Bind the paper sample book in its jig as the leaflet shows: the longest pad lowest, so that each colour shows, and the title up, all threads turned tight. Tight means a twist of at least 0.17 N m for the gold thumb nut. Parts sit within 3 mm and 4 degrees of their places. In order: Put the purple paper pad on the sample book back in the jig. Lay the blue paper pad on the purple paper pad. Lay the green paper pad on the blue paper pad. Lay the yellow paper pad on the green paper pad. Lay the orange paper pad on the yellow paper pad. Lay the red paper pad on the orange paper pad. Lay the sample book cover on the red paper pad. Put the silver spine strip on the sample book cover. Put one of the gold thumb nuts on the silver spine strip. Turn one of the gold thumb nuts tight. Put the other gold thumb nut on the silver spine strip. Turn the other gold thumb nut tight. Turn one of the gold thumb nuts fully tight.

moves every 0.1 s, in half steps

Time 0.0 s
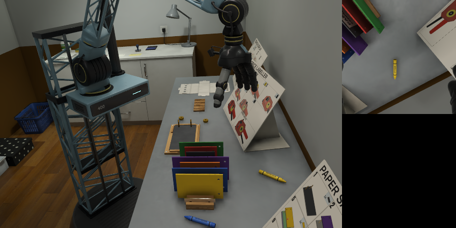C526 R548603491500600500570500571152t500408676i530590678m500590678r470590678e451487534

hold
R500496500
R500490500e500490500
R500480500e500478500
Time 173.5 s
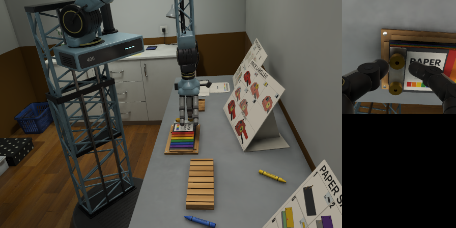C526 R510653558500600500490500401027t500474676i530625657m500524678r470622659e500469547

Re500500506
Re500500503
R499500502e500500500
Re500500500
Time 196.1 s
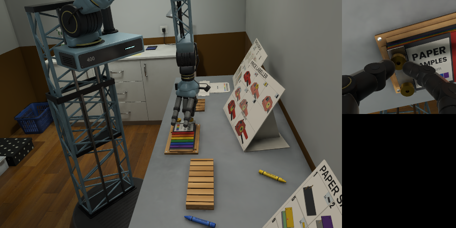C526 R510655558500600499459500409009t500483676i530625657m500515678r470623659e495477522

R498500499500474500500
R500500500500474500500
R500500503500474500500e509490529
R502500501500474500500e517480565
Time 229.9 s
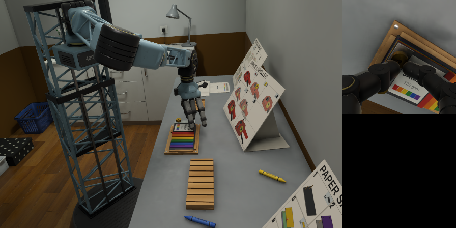C526 R509656558500600500535500407003t500489673i530595676m500515677r470596676e457547463

R511520502
R511514502t500507498i500499500m500486495r500499501
R510506504t500505499m500488496
R510500504t500504499m500490497
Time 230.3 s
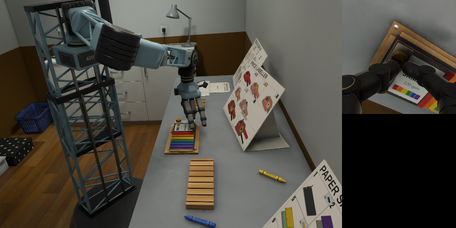C526 R509656558499600500535500406003t500489674i530594676m500515677r470595676e457547463

R510494504t500503500m500493498r500499500
R505488504501494498500t500502500i500503499m500495499r500502498
R489484504500462500500t500501500i500508496m500497499r500507496e503476500
R472486502500426500500t500493501i500523486m500503501r500524486e503460500
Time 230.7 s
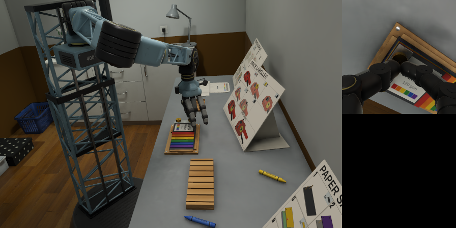C526 R509654558500600500546500411000t500490675i530597675m500511676r470597675e458544463

R465490504500410500500m500504502r500522486e506448500
R465494504500408500500i500517489r500516489e507446501
R465500504502410501500i500510492m500502501r500511491e509452505
R463506503502410501500i500508494r500507495e511458509
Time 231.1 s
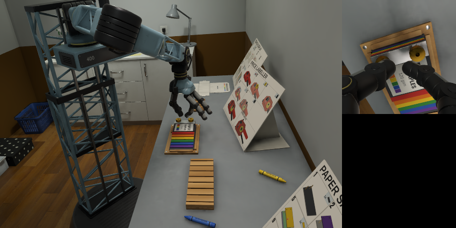C526 R501653559501600499592499461009t500483676i530620661m500515678r470620661e460533464

R466510502502408501500r500505496e515456510
R469510502500414503500e518464513
R480504501500448503500e510476506
R492502501502484501500r500502498e502492501
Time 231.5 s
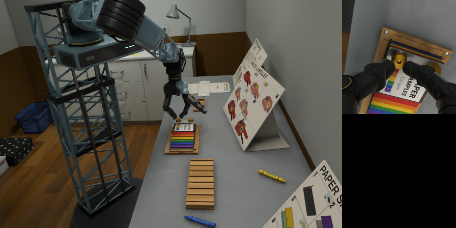C526 R495654560500600500598500518010t500482676i530625657m500515678r470622659e462526466

hold
hold
R502512501t500501500m500498500r500502498
R502522504500500500500t500505500m500495500r500502498
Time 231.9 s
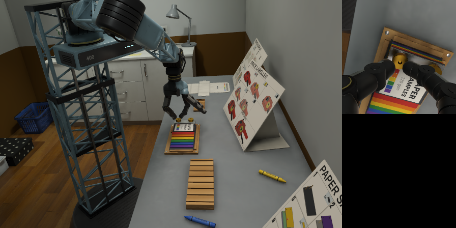C526 R495655560500600500598500518009t500482676i530625657m500515678r470622659e463526466

R500520503
R496524502t500505500
R494528500t500505500
R494532500500506503500
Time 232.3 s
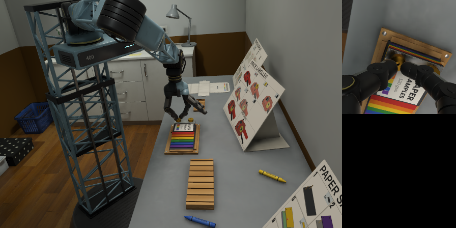C526 R496656560501600500598499518003t500486676i530625657m500512676r470621660e463527467

R496532502500536503500t500505500e488554490
R496532502500570503500m500498502e474574481
R497532500500588503500t500501500m500503502e470582479
R497532500499590502500t500504498i500499501m500497499r500502498e473584485
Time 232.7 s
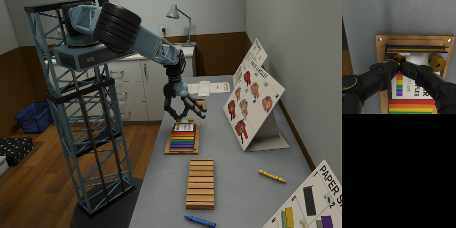C526 R495656560500600500597500476000t500489676i530625657m500511676r470621660e458535464

R499532502500590500500t500507496i500495505m500491497r500498502e468586485
R503530503500590500500t500509496i500491508m500488496r500494505e471584491
R505528504500582500500i500491507r500492506e472578492
R507528504498550499500i500492506r500491506
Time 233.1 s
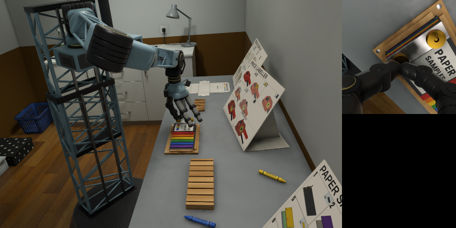C526 R494656560499600500563501423000t500491673i530617664m500509674r470616664e451548460

R509526502498520499500i500492506r500493505
Ri500492505r500492505
Ri500492505r500492505
Rt500506498i500496502m500491498r500494503
